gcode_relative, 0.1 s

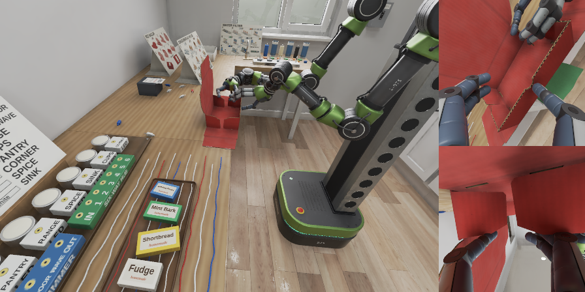R 668 -90 77, 20 96 -19, -98 21 4, 45, tips 0 -33 146, 12 29 146, -12 30 147. L 593 17 95, 82 -17 -54, -56 -39 -73, 70, tips 0 44 146, 12 -43 147, -12 -43 147. Base. Camera 637 887 506, 4 -79 -62, -100 -8 4

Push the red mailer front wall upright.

T1 G91 G1 X0.0 Y0.0 Z0.0 A0.0 B0.0 C0.0 S32.3
T1 M100 (thumb) 0.0 1.3 -0.5
T2 G91 G1 X0.0 Y0.0 Z0.0 A0.0 B0.0 C0.0 S70.4
